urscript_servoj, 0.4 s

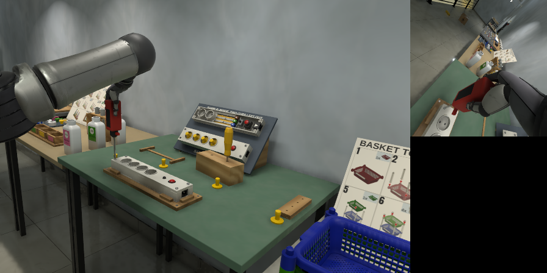R joints 113 22 67 76 -50 -46 -22, 564 62 231, -2 5 -100, 45 89 4, 35, tips 10 18 104, 21 65 106, 12 66 106, -12 68 102. Torso joints 762. Base. Camera -215 -688 433, 87 43 -26, 45 -89 5
servoj([1.9745, 0.3809, 1.1665, 1.3327, -0.8690, -0.7964, -0.3753])
rq_move(145)
set_thumb([0.010, 0.018, 0.104])
set_index([0.021, 0.065, 0.106])
set_middle([0.012, 0.066, 0.106])
set_ring([-0.012, 0.068, 0.102])
set_torso([0.762])
set_base([0.000, 0.000, 0.0000])

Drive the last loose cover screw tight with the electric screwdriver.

servoj([1.8459, 0.3293, 1.3108, 1.1107, -0.7488, -1.0569, -0.8032])
rq_move(193)
set_thumb([0.026, 0.068, 0.074])
set_index([0.016, 0.048, 0.102])
set_middle([0.004, 0.037, 0.094])
set_ring([-0.011, 0.058, 0.101])
set_base([0.000, 0.000, 0.0002])
